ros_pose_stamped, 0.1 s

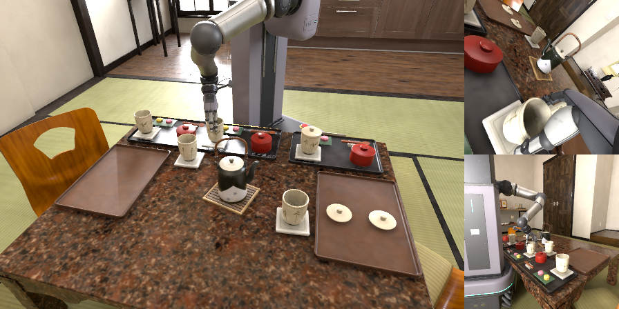R -52 -338 427, 0 0 -100, 71 -70 0, 81, tips 13 -9 103, 20 88 105, 5 87 105, -9 34 56. Base. Camera 721 -991 996, -58 56 -58, 71 71 -3
pose: {position: {x: -0.0518, y: -0.3382, z: 0.4268}, orientation: {x: -0.923, y: -0.386, z: -0.003, w: 0.001}}
gripper: {position: 0.0806}
thumb: {thumb_x: 0.0126, thumb_y: -0.0093, thumb_z: 0.1034}
index: {index_x: 0.0203, index_y: 0.0877, index_z: 0.1048}
middle: {middle_x: 0.0048, middle_y: 0.0875, middle_z: 0.1053}
ring: {ring_x: -0.0086, ring_y: 0.0336, ring_z: 0.0557}
base: {forward: 0.0000, left: 0.0000, turn_left: 0.000}

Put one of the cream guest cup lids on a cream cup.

pose: {position: {x: -0.0516, y: -0.3380, z: 0.4531}, orientation: {x: -0.923, y: -0.386, z: -0.003, w: 0.001}}
thumb: {thumb_x: 0.0126, thumb_y: -0.0094, thumb_z: 0.1034}
index: {index_x: 0.0202, index_y: 0.0881, index_z: 0.1046}
middle: {middle_x: 0.0047, middle_y: 0.0877, middle_z: 0.1053}
ring: {ring_x: -0.0086, ring_y: 0.0336, ring_z: 0.0558}
base: {forward: 0.0001, left: 0.0000, turn_left: 0.000}
